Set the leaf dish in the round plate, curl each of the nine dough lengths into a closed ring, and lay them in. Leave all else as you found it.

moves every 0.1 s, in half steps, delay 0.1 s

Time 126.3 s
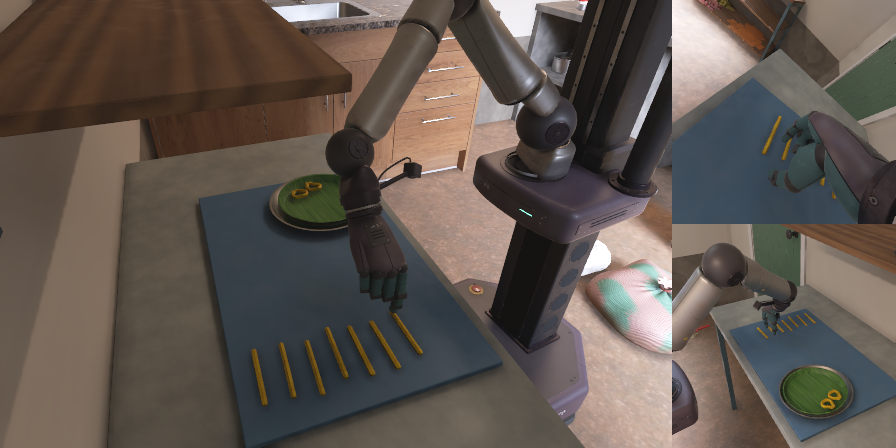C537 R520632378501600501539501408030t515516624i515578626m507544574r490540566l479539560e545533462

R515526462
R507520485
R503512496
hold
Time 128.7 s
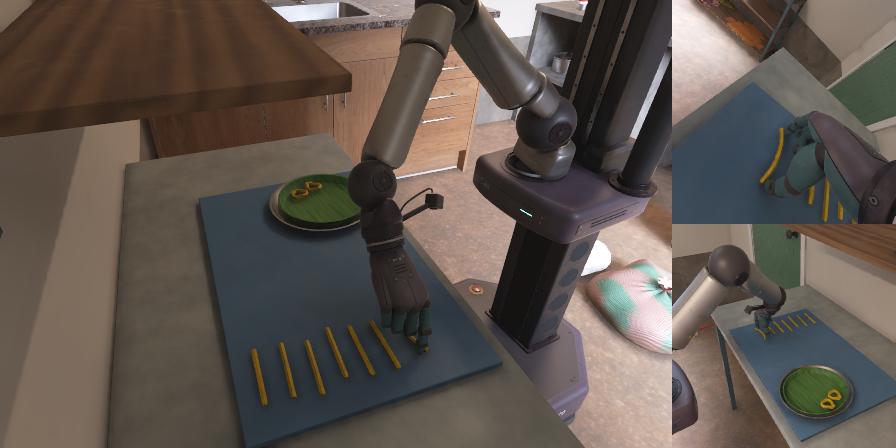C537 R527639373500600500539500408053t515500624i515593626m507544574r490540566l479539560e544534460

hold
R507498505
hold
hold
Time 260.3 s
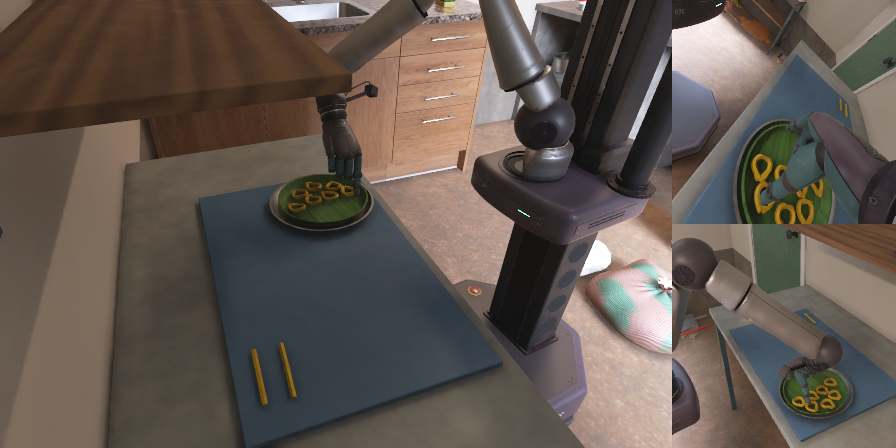C537 R503628471499600499534500406071t515488623i515603625m507543574r490540566l478539559e558522487

B542509500
B531507500
B514503500
hold
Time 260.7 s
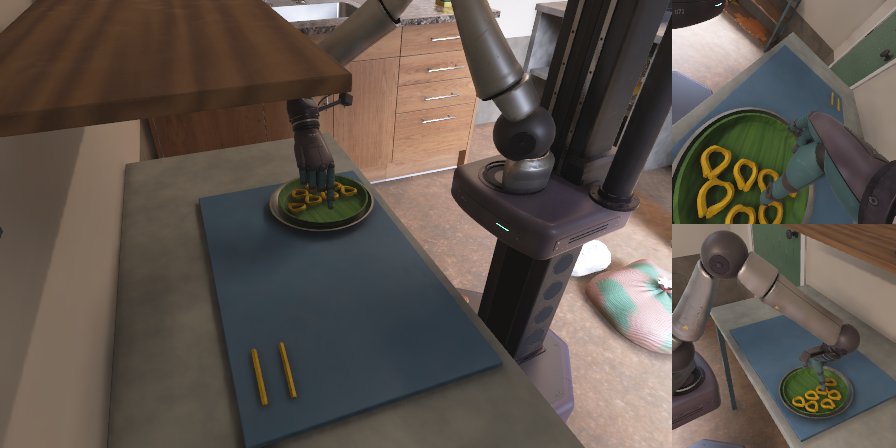C537 R489629460500600500534500406071t515488623i515603625m507543574r490540566l478539559e545522477

R505496505500500500500
R500498500
hold
hold
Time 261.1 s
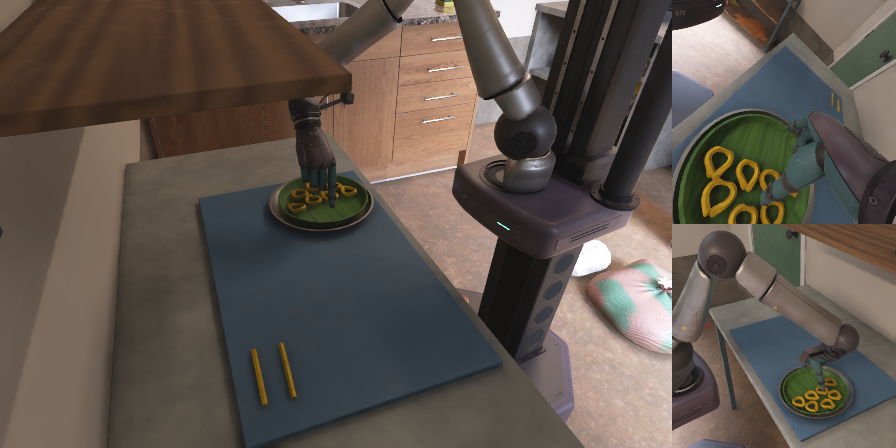C537 R490629461500600500534500406071t515487623i515603625m507543574r490540566l478539559e545522477

hold
hold
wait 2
R497498469t500512502i500493501
R493498436t500517502i500488501
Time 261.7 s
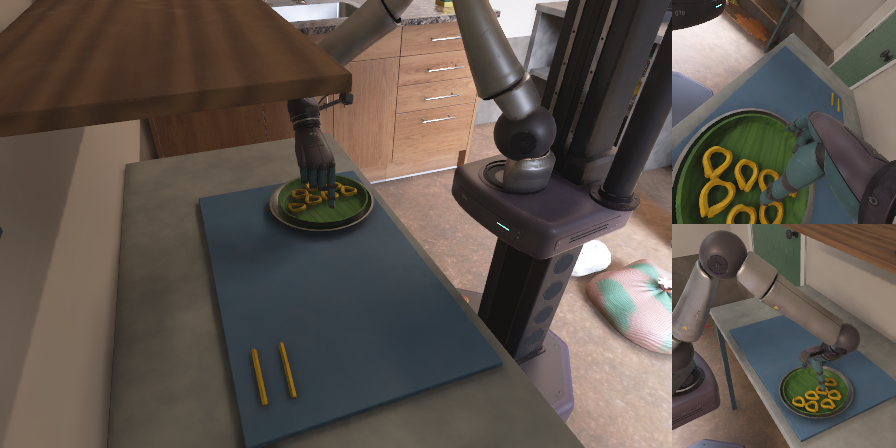C537 R490629461500600500534500406071t515487623i515603625m507543574r490540566l478539559e545522476

R488498398i500490500
R483500377500502500500t500510500
R484500365t500509499i500493499
R482498361t500510500i500490500
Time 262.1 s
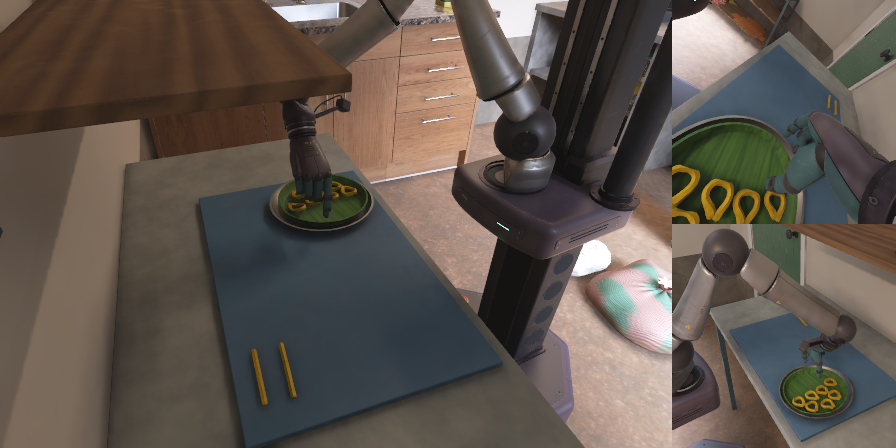C537 R488629447500600500534500406047t515505625i515590626m507543574r490540566l478539559e543522472

R482498361500502502500t499500500i500499500
R482498361500502502500t500505500i500495500m500500499r500500499
R482498361t500502500i500496500m499500501r500500501
R483498359i500496500r500500501
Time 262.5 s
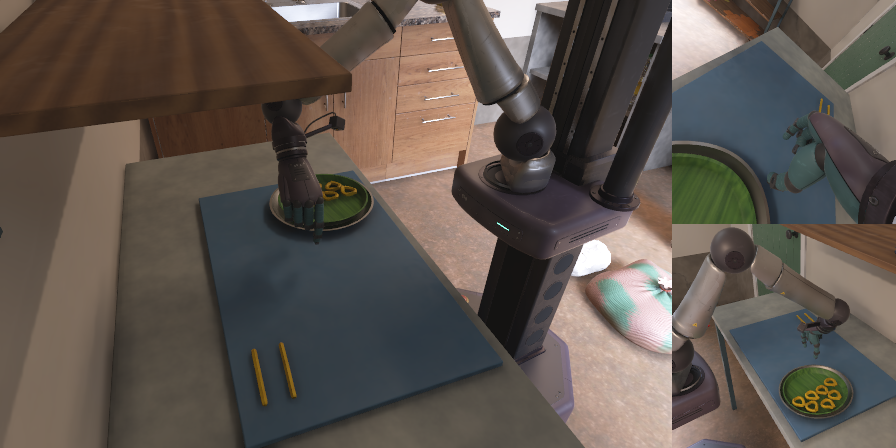C537 R485629424500600501533500406038t515511625i515584626m507543573r490540566l478539559e540524464

R483498359498502502500i500498500
R482498361t500506499i500494499m500500499r500500498l501500499
R482498361t500501500i500497500m501500500r500500499l501500500e474530430
R482500361500502500500i500501500
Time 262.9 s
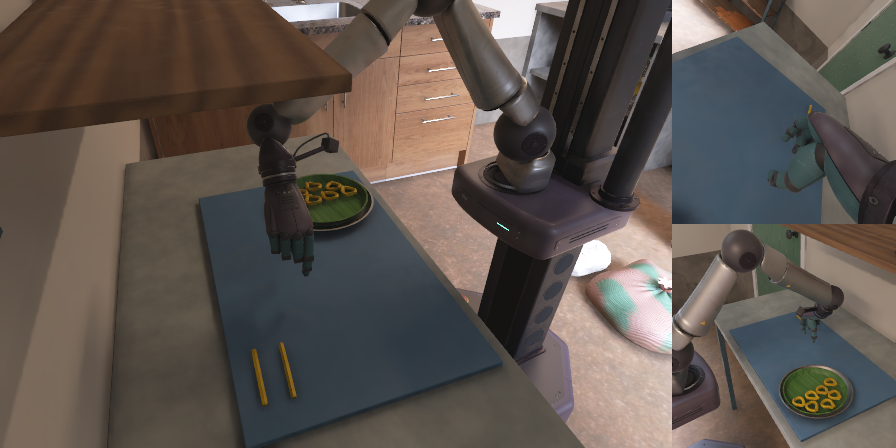C537 R482629400500600500532500405031t515515625i515578625m506543574r490540566l479539559e535527455

R482502361r500500501l500500501
R482506361500504502500
R482510363
R483516367
